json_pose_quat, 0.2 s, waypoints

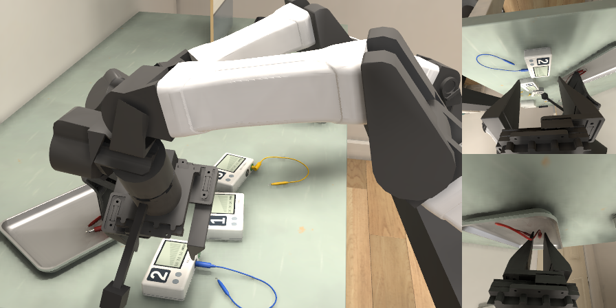R 640 -24 18, 58 27 -77, -42 91 0, 20. L 531 116 81, -6 -56 -82, 99 -15 3, 75. Camera 430 650 542, 2 -86 -51, -100 -3 1
{"right": {"position": [0.640, -0.024, 0.018], "rotation": [0.333, -0.200, 0.919, 0.073], "gripper": 0.020}, "left": {"position": [0.531, 0.116, 0.081], "rotation": [0.203, 0.725, 0.621, -0.216], "gripper": 0.075}}

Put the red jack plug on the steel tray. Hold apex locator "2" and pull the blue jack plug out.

{"right": {"position": [0.633, -0.024, 0.029], "rotation": [0.318, -0.195, 0.925, 0.072]}, "left": {"position": [0.530, 0.116, 0.081]}}
